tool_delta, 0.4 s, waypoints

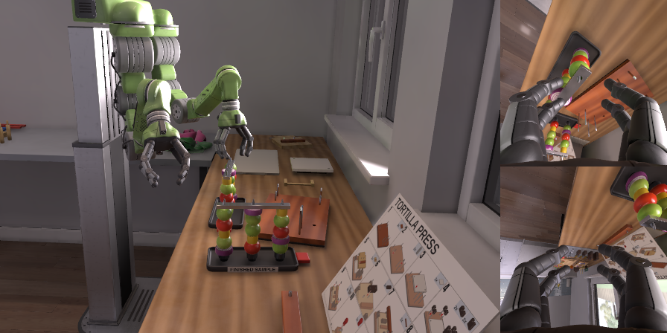R -194 338 997, 24 72 -65, 94 0 34, 44, tips 18 -30 147, 18 30 147, -18 30 146, -18 -30 147. L -43 389 1420, 10 98 -16, 85 -1 53, 61, tips 19 38 147, 18 -39 147, -18 -39 146, -18 38 146. Base. Camera 585, 1 29 96, 100 -2 0

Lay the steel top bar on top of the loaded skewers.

R500500500500500500501t500500500i500500500m500500500r500500500 L542542470485483443499t500499500i500500500m500501500r500500500 B500500500
